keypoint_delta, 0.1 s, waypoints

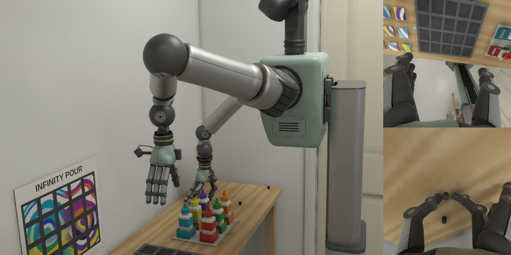R 38 734 1903, 1 100 0, -85 0 -52, 18, tips 0 -19 144, 23 102 129, 0 17 146, -23 98 133. L -95 450 1245, 0 100 0, 37 0 93, 126, tips 0 76 145, 23 -74 147, 0 -74 147, -23 -74 147. Base. Camera 1575, -1 20 98, 100 4 0

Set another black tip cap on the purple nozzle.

R499499500494501496509501505t500505500i500500500m500495500r500503497 L500500500500500500500500500 B500500500
